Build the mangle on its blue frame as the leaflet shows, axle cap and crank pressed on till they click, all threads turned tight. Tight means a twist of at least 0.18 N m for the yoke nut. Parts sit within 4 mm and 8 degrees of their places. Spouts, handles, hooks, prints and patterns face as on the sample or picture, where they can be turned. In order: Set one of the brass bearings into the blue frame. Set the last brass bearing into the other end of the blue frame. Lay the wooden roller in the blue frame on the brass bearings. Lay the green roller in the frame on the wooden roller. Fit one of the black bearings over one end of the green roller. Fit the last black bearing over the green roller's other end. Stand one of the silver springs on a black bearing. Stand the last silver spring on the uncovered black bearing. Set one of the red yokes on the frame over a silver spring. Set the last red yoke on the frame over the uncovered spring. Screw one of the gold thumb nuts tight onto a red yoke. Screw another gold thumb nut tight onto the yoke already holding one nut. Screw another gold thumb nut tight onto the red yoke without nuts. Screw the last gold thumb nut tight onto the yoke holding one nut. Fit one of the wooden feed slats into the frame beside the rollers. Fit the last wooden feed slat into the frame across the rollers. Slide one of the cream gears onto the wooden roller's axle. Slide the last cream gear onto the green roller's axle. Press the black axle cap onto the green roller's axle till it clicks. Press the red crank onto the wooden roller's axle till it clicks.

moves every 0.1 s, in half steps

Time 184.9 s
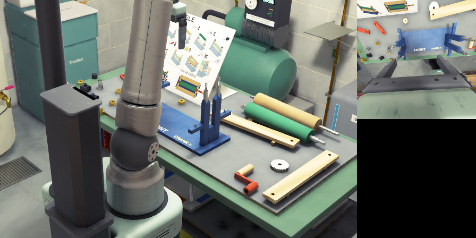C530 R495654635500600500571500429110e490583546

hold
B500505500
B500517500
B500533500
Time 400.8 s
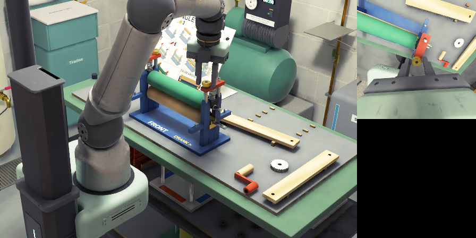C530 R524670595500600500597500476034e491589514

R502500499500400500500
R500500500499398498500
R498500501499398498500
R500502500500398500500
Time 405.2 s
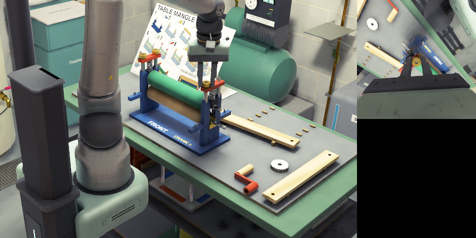C530 R524670595500600500400500500025e464578537

R498500501500602500500
R498500501500594500500
R498500501502558499500
R501500502502520499500
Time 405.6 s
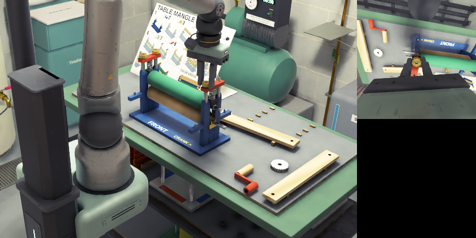C530 R524670595500600500415500553025e463578537

hold
hold
R501500502500500500510
R501500502500500500509
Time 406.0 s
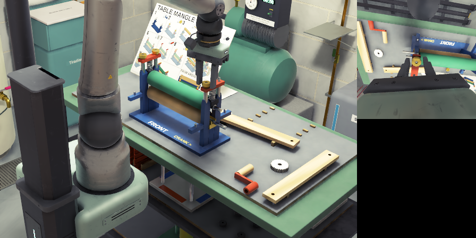C530 R524670595500600500416500554035e463578537

hold
R499500498
R499500498500476500500
R500500500500434500500e499502498
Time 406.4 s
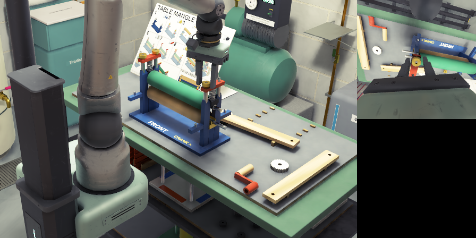C530 R524670595500600500409500540034e464578537

R500500500500406500500
R500500500500400500500
R500500500500398500500e503500495
R500500500500398500500
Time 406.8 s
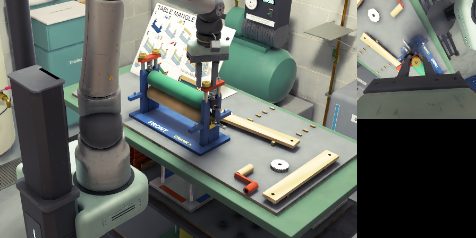C530 R524670595500600500406500465034e464578536

R500500500500398500500
R500500500500398500500e507500492
R500500500500398500500
R500500500500398500500e511502488
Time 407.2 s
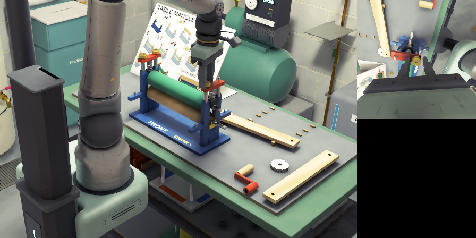C530 R524670595500600500458500409034e466579534

R502500499500398500500
R500500500500398500500e521504481
R500500500500398500500
R500500500500398500500
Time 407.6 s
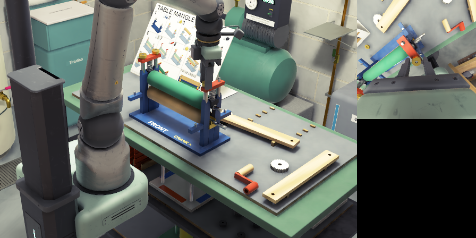C530 R524670595500600500535500406034e471580529

R500500500500398500500e547516460
R500500500500398500500
R500500500500398500500
R502500499500400500500
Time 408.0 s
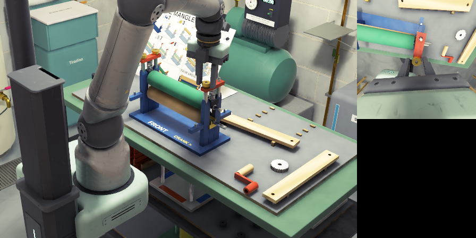C530 R524670595500600500591500459034e484585518

R500500500500400500500
R498500501500398500500
R500500500500398500500
R500500500500400500500
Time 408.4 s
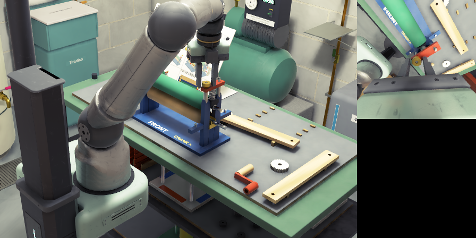C530 R524670595500600500594500535034e500595509

R500500500500400500500
R500500500500398500500
R500500500500398500500
R500502500500398500500
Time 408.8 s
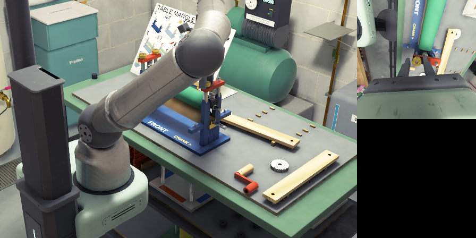C530 R524670595499600500541500591034e515608505

R500500500502398499500
R500500500502398499500
R500500500499422498500
R500502500499464498500
